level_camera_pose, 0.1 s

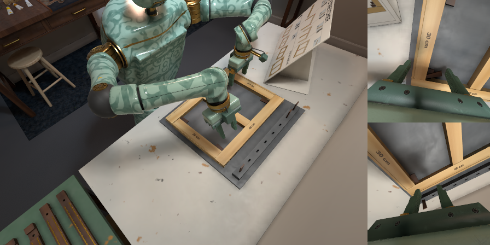R 107 587 363, 28 95 -16, 82 -16 54, 40. L 194 640 673, 1 100 -1, -71 0 -71, 87. Base. Camera 688, -6 82 57, 100 7 0
R527647341528595484582484554040 L548660418501600499429500429087 B500500500

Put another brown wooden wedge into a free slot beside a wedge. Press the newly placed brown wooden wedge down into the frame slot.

R526648327530591473574496567040
